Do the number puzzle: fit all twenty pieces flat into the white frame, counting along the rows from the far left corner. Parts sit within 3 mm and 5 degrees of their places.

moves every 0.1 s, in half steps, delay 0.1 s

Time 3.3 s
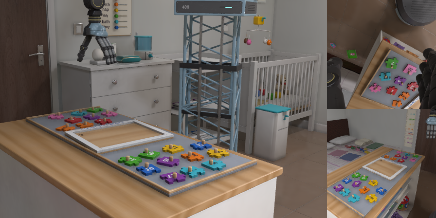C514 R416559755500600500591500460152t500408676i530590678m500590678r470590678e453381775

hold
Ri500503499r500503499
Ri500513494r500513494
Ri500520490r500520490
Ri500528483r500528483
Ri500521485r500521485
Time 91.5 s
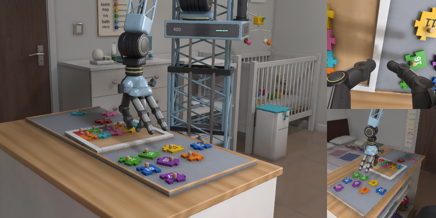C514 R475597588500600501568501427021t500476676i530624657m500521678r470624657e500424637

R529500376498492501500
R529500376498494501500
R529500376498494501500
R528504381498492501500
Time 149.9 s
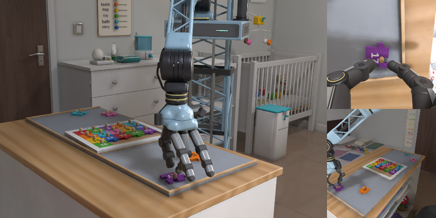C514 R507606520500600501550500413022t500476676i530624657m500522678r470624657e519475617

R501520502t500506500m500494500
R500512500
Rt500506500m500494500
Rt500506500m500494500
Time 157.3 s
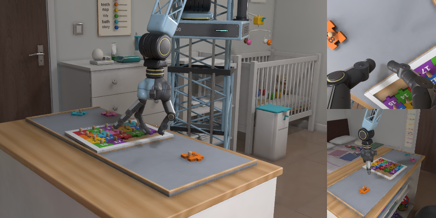C514 R495597579499600501400499505023t500476676i530624657m500522678r470622659e530429628

R603504447500430500500
R596510451500436500500
R576518460500450500500
R552524473499466498500
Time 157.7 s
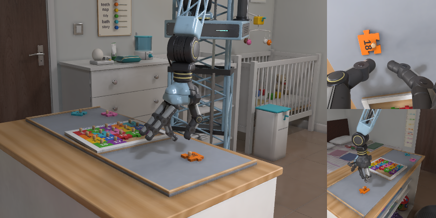C514 R516598568499600501410500456023t500476676i530625657m500522678r470622659e539431626

R526522485499482498500
R509518495
R500510500
hold
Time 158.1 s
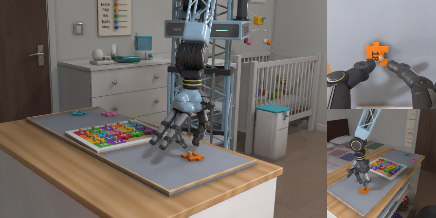C514 R521603565500600501416500446023t500476676i530625657m500522678r470622659e541436624

hold
hold
R500512500
R499524498
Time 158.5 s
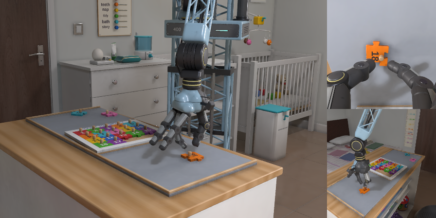C514 R521603565500600500416500446023t500476676i530625657m500522678r470622659e541436624

R500530500
R498528501t500503500m500498500r500502498
R499520503t500506500m500494500
R500510500
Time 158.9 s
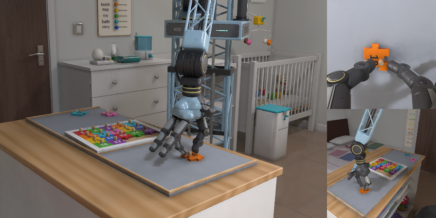C514 R521609565500600501416500446021t500477676i530625657m500521678r470622659e540440623

R502504499t500506500m500494500
Rt500506500m500494500
Rt500506500m500494500
Rt500501499m500498499
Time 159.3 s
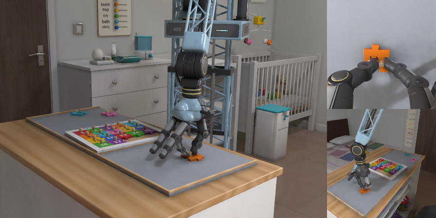C514 R521610565500600501416500446008t500483676i530625657m500515679r470621660e540441622

Rt500504498i500498502m500494497r500502498
Rt500506497i500494505m500489495r500499501
R498498501t500508497i500493506m500487495r500494505
R498484501i500493506m500488495r500492506
R497466502500502500500t500508497i500492506m500488495r500491506
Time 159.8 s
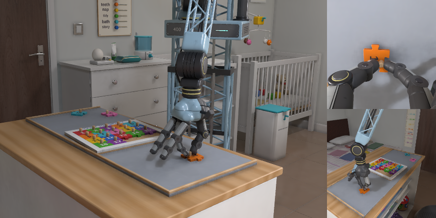C514 R521610565500600501416500446006t500483676i530620661m500513678r470619662e540441622

R488446511500510500500i500492506r500493505
R472440525500522500500i500492506r500492505
R447452541500540500500i500492505r500492505
R428472556500556500500
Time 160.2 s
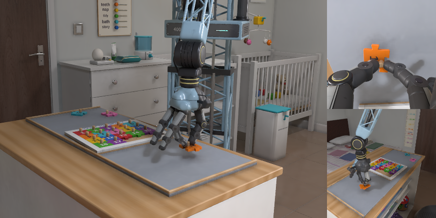C514 R518600567500600500412500453006t500484676i530612668m500513678r470609669e540433626

R417490565502568499500i500497502r500495503e475478512
R411498570502574499500i500496502r500496502
R409500574500574500500
R409500574500574500500
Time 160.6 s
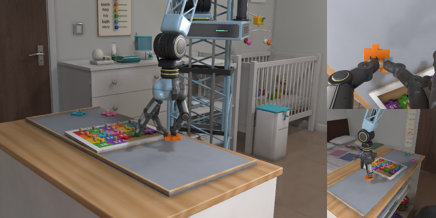C514 R502596580500600500400500498006t500484676i530605672m500513678r470602674e534427629

R407500575503574501500i500497502r500497501
R409500571503574501500i500496502
R415506568500570500500
R419512564500564500500i500499500r500497501
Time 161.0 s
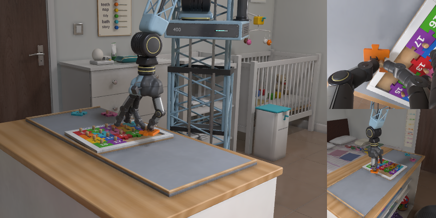C514 R483597596500600501414500550006t500484676i530600674m500513678r470598675e524425631

R434522551501550502500i500499500
R457528533501534502500
R480528518501518502500i500497501
R491522509
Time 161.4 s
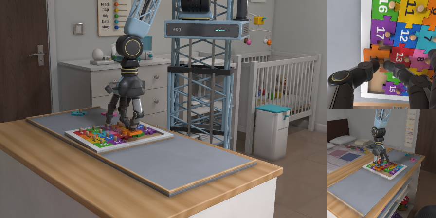C514 R469601606500600500438500579006t500484676i530598675m500513678r470595676e514427631

R498512501
R502504499500500500500
hold
hold
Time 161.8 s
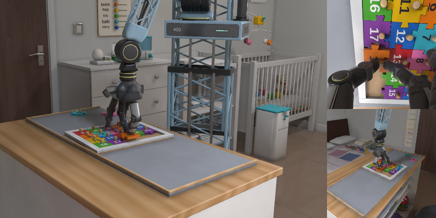C514 R468604607500600501441499581006t500484676i530595676m500513678r470595676e512430630

R500506500
R502512499500502500500
R502512499
R501510497
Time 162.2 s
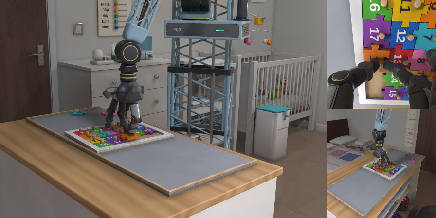C514 R468605607500600501441499581006t500484676i530595676m500513678r470595676e512431630

R500508500
R500508500
R500506500
R500506500
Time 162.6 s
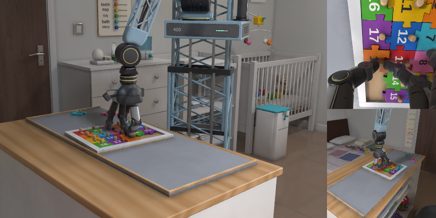C514 R468607607500600501442499581006t500484676i530595676m500513678r470595676e512432629

hold
hold
hold
Rt500504499m500494498
Rt500499500m500499500
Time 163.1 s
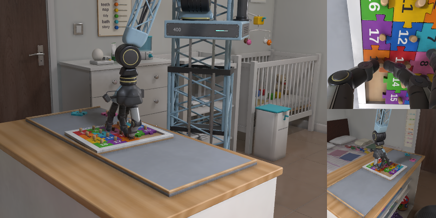C514 R468608607500600501442499581006t500484676i530595676m500513678r470595676e511433629

Rm500501500
hold
Rt500499500m500501500
hold
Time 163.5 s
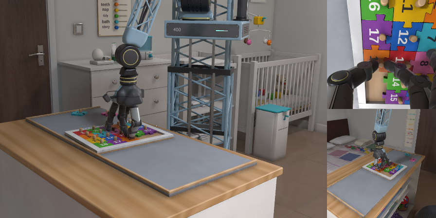C514 R468608607500600501442499581009t500482676i530595676m500515679r470595676e511433629

Rt500495499i500502499m500505499r500502499
Rt500494499i500515492m500507499r500515492
Rt500495500i500517491m500506500r500517491
Ri500516490r500516490
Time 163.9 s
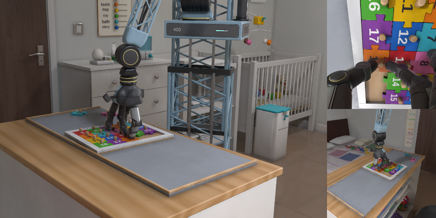C514 R468608607500600501442499581017t500479676i530599674m500519678r470599674e511433629

R501492502t500499500i500515489r500515489
R501480502i500512490r500513490
R494464510500502500500i500509493
R484450525500506500500r500505496
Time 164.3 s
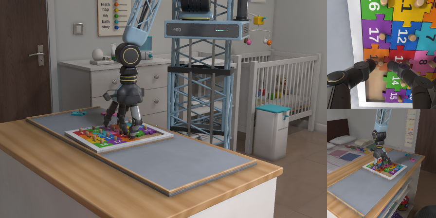C514 R468606607500600501442499581022t500476676i530620661m500522678r470619661e512431629

R468452550500514500500i500502498
R451468576500520500500
R438486594500524500500
R432496607499528498500
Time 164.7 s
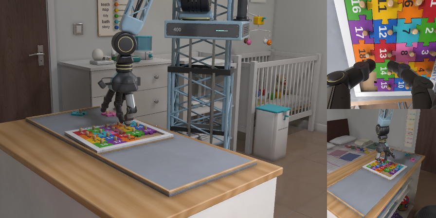C514 R462597617500600500449499586022t500476676i530624658m500522678r470624657e508423635

R429498611500530500500
R429500615500530500500
R430500613500530500500
R428500613502530499500
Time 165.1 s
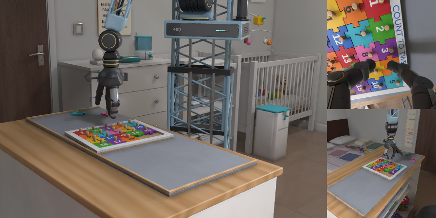C514 R448597640500600500468500595022t500476676i530624657m500522678r470624657e487418646

R428500613502530499500e423498555
R430500613500530500500e423500559
R430500613500530500500e425500563
R429500615500528500500e431504561
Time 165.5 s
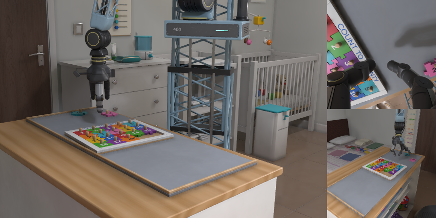C514 R433597663500600500490500600022t500476676i530624657m500522678r470624657e469417659

R430500613500528500500e436506561
R430498613500530500500e441510558
R431502610502530499500e445514554
R435506605503528501500e449520549
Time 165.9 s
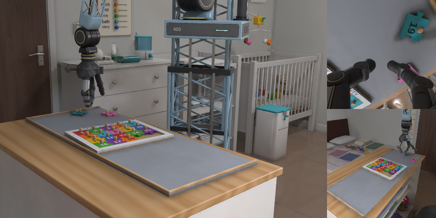C514 R418597687500600499512500599022t500476676i530624657m500522678r470624657e455418672

R446514588501522502500e454526542
R460522564501516502500e461528533
R474524540500510500500e469526522
R489522518500506500500
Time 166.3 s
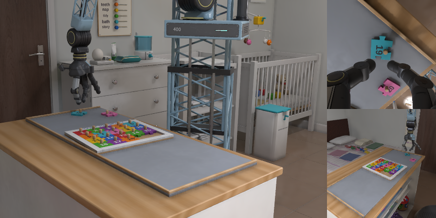C514 R406599706500600500528500596022t500476676i530624657m500522678r470624657e445423681

R497512504
R502506499
hold
hold
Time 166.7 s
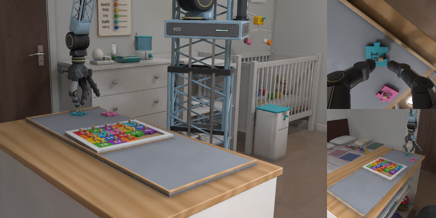C514 R405602708501600500531500595022t500476676i530624657m500522678r470624657e442426683

R500512500
R500524500
R501530502
R500526500t500501500m500498500
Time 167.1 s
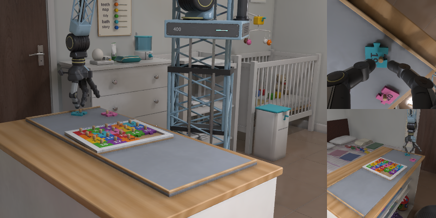C514 R405605708501600500531500595022t500476676i530624657m500522678r470624657e441428684

R502518499t500505500m500495500
R500512500m500495500
Rt500505500m500495500
Rt500505500m500495500
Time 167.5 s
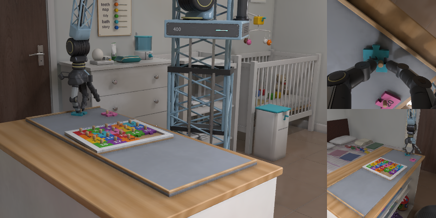C514 R405609708501600500531500595015t500479676i530624657m500518678r470624657e438432685

Rt500504500m500495500
Rt500501500m500497499
Rt500503498i500497503m500493497r500497502
Rt500504498i500495504m500492496r500493506
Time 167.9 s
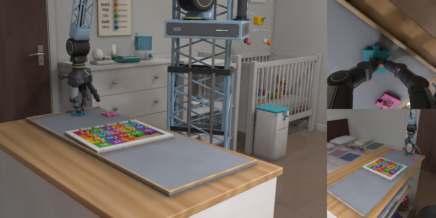C514 R405609708500600500531500595011t500482676i530624657m500516679r470624657e438431685

Rt500506498i500493506m500491497r500492506
Ri500492506m500491497r500492506
Rt500506498i500492506m500490497r500492506
Rt500507498i500492506m500489496r500492505
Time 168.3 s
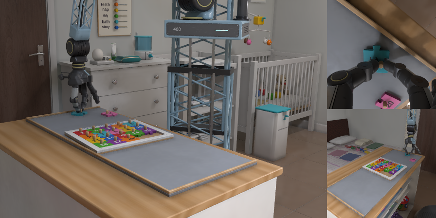C514 R405610708500600500531500595007t500483675i530618662m500513678r470616664e438432685

Ri500492505r500492505
Ri500492505r500492505
Ri500492505r500492505
Rt500505498i500492505m500493497r500492504
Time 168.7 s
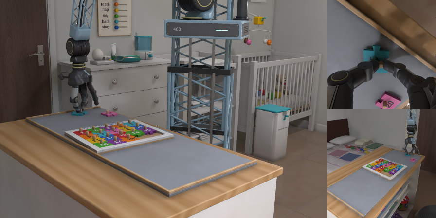C514 R405610708500600500531500595006t500483676i530608669m500513678r470606670e438432685

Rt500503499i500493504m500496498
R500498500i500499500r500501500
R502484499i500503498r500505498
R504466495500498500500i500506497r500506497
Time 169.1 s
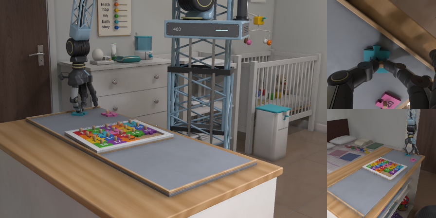C514 R405609708500600500531500595007t500483676i530600674m500514678r470600674e438431685

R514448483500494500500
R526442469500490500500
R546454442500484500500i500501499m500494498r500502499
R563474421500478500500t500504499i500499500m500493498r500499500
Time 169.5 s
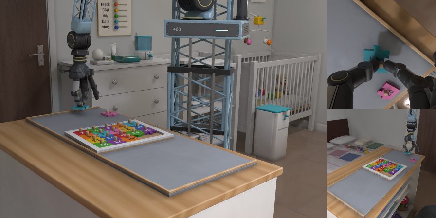C514 R407600705500600500527500596007t500483676i530606671m500514678r470605671e444423682

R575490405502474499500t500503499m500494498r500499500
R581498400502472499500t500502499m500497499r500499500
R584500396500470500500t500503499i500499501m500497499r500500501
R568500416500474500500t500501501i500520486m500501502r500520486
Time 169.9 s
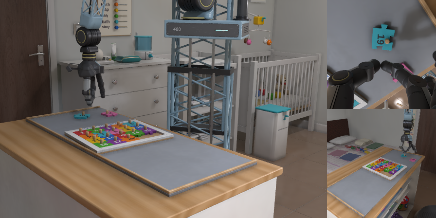C514 R422597686500600500509500600000t500486675i530605671m500508676r470605671e455417673

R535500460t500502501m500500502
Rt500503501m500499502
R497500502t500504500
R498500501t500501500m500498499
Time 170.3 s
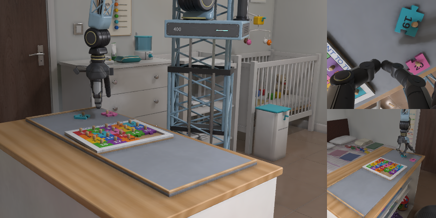C514 R431597676500600501498499600000t500487676i530623658m500509678r470623659e461415668

Rt500505498i500499501m500492496r500498502
R497500502i500497502m500491496r500496504
R486502512500504500500t500500499i500498501m500499498r500497502
R472506525500508500500t500492500i500501499m500509500r500501499
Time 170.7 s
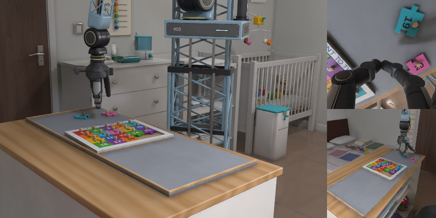C514 R431597676500600500498500600000t500488676i530623658m500508678r470623659e461415668

R453510542500514500500t500488500i500503497m500514500r500503497
R436514558500518500500m500512501r500505496
R427516566500520500500r500505496
R433516560500518500500r500504496
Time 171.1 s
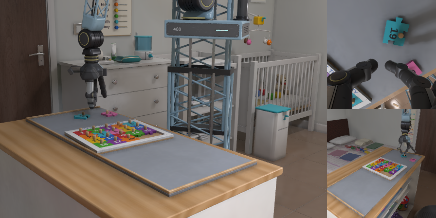C514 R422599684500600501507499600016t500479676i530624657m500519678r470621660e456419671

R451514543500514500500r500502498
R471512526500508500500r500502498
R489510513501504502500
R497506502
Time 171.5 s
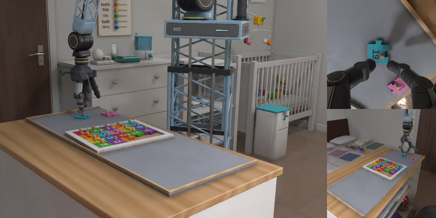C514 R411602693501600500517499598021t500476676i530624657m500521678r470622659e449425674

R502502499
hold
hold
R500512500
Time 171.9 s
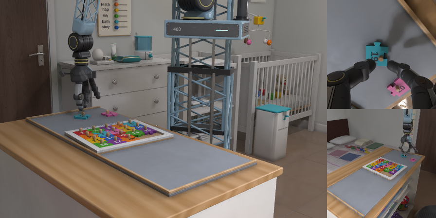C514 R411603694500600501518499598021t500476676i530624657m500521678r470622659e448425675

R500524500
R498530501499500498500
R500526500t500502500m500498500r500502498
R503518501t500505500m500495500
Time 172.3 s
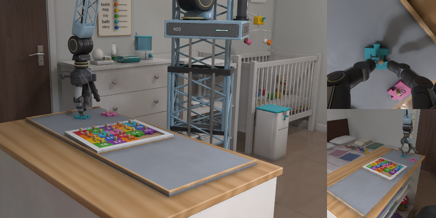C514 R410607694501600501518499598021t500476676i530624657m500521678r470622659e446428676

R501512502
Rt500505500m500495500r500503497
Rt500505500m500495500
Rt500505500m500495500
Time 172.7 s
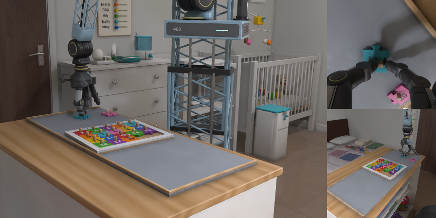C514 R411609694501600500518500598012t500481676i530624657m500516678r470621660e444430677

Rt500505500m500498500
Rt500502499i500499501m500496498r500503497
Rt500504498i500497503m500491496r500500499
R502498499t500507496i500494505m500487494r500496503
R502484499t500507497i500492506m500488495r500494505
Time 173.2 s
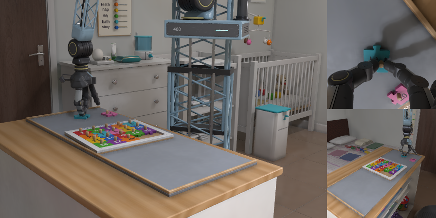C514 R411609694501600500518500598007t500483676i530623658m500514678r470618663e444430677

R503466496t500508497i500492506r500494504
R515448485500496500500i500492506r500496503
R528440468500490500500i500492505r500497502
R549454445500482500500t500506498i500492505m500490496r500495503
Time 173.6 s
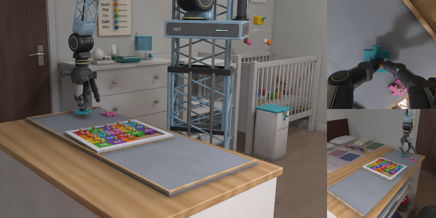C514 R412601692501600500516500599006t500484675i530613666m500513678r470611668e448425675

R566474426500478500500t500507498i500492505m500489496r500497502
R578490410500474500500i500493504r500497502
R583496403500472500500t500505498i500493504m500492497r500496502
R588500400502470499500t500503499i500495503m500495499r500500499
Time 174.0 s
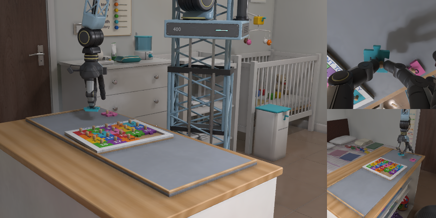C514 R426596676500600500499500600006t500484676i530604671m500513678r470607671e459417669

R588500400502470499500i500499501r500502498
R588500400500470500500i500503499m500495498r500501499
R587500401500470500500i500505498
R585500402499470498500
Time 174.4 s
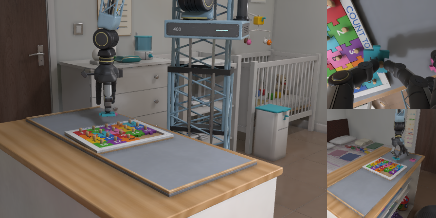C514 R445596655500600501477499597007t500484676i530603672m500514678r470606670e474415656

R588500400499470498500i500502499m500494498r500501500
R587500401498472501500
R585500402498472501500
R582506406500472500500i500501499r500501499
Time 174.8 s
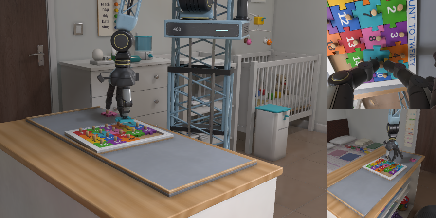C514 R463596634500600500457500590007t500484676i530606671m500514678r470607670e494416644

R576512414500474500500r500502498
R559522433500480500500
R541528454499486498500r500499500
R521528477
